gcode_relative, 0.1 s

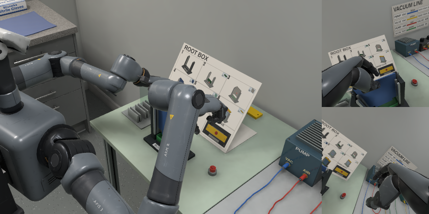R 369 -445 315, 23 -8 -97, 90 -37 24, 54, tips 17 11 124, 27 81 125, 6 82 125, -13 40 66. L 492 -230 213, 0 -39 -92, -97 22 -9, 18, tips 16 -38 124, 26 -71 127, 6 -73 124, -13 -42 57. Base. Camera -314 -786 943, 64 47 -60, 59 -81 0

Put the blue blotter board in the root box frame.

T1 G91 G1 X0.0 Y0.0 Z0.0 A0.0 B0.0 C0.0 S54.2
T2 G91 G1 X-0.3 Y0.0 Z-2.4 A0.0 B0.0 C0.0 S15.5
